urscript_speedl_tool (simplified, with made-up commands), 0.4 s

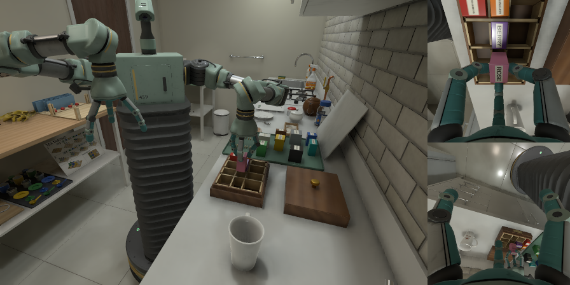R -290 249 603, 0 100 0, 49 0 87, 142, tips 0 -82 146, 71 41 146, -71 41 146. L 110 396 702, 1 100 3, 98 -2 21, 32, tips 0 26 146, 21 -12 146, -19 -10 146. Base. Camera 533, 1 44 90, 100 -1 0

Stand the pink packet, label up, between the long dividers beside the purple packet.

right: speedl(in_tool([0.000, 0.000, 0.000, 0.00, 0.00, 0.00]), a=5)
right: rq_move(1)
right: set_thumb([0.000, 0.000, 0.000])
right: set_index([0.000, 0.000, 0.000])
right: set_middle([0.000, 0.000, 0.000])
left: speedl(in_tool([-0.001, 0.000, 0.025, 0.00, 0.00, 0.00]), a=5)
left: rq_move(224)
left: set_thumb([0.000, 0.000, 0.000])
left: set_index([0.000, 0.000, 0.000])
left: set_middle([0.000, 0.000, 0.000])
set_base([0.000, 0.000, 0.000])
